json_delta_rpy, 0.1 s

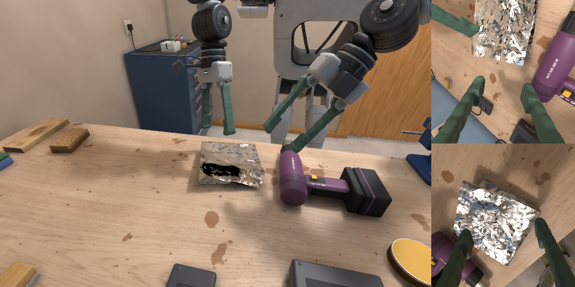R 573 -324 106, 29 11 -95, -65 -71 -28, 101. L 666 -158 155, 22 -55 -81, -6 82 -57, 60. Camera 1065 -214 391, -81 -19 -56, -22 98 -1

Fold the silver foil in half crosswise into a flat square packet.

{"right": {"position": {"x": 3.4, "y": -2.6, "z": -2.2}, "rotation": {"roll": 1.4, "pitch": 0.8, "yaw": -3.5}}}
